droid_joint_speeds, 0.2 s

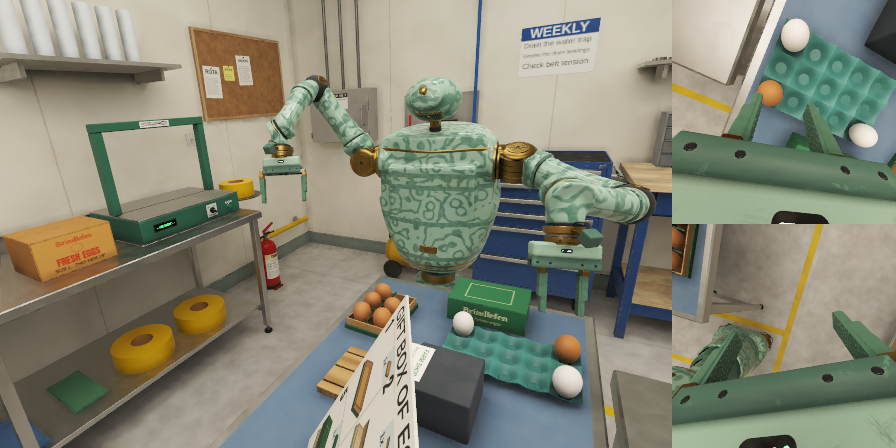R joints 10 146 -10 119 162 -50 172, 436 -364 247, 30 15 -94, 43 -90 0, 110. L joints 76 57 -56 99 101 -111 -100, 574 355 116, 33 5 -94, 16 -99 0, 50. Torso joints 277. Base. Camera 1289 284 501, -83 -46 -31, -47 88 -6

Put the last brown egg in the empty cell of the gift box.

[0.00, 0.00, 0.00, 0.00, 0.00, 0.00, 0.00, 0.00, -0.02, 0.04, 0.02, -0.14, -0.04, 0.04, -0.01, 0.54, 0.000, 0.000, 0.000, 0.00]
